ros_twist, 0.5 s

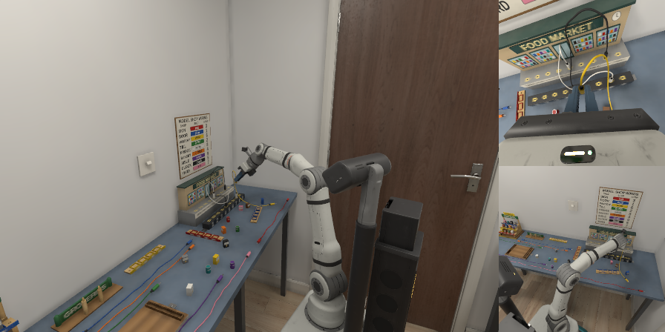R 643 -147 184, 65 18 -74, 12 -98 -13, 10. Base. Camera -205 836 622, 59 -76 -27, -79 -61 -1

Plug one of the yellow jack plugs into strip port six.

twist: {linear: {x: 0.071, y: 0.012, z: -0.140}, angular: {x: -0.17, y: -0.16, z: 0.22}}
gripper: {position: 0.000}
cmd_vel: {linear: {x: 0.000, y: 0.000}, angular: {z: 0.000}}
